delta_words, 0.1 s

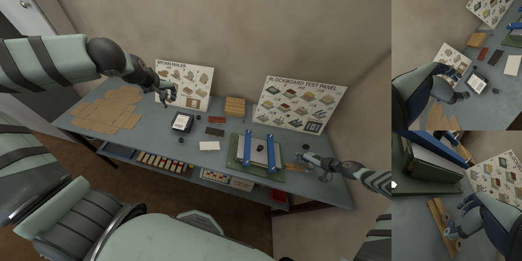R 546 654 275, -2 100 4, -28 -4 96, 22, tips 14 16 90, 14 63 92, 5 37 62, -8 34 55. L -107 346 407, 0 100 0, -45 1 -89, 36, tips 12 -15 104, 20 -63 105, 6 -63 105, -8 -34 55. Base. Head 17 53. Camera 695, 0 80 60, 100 0 0

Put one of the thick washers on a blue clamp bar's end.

R right 1 down 4 tipaway 0 close 1t500500500i500500500m500500500r500500500 L right 0 close 1t500500500m500500500r500500500 B500500500
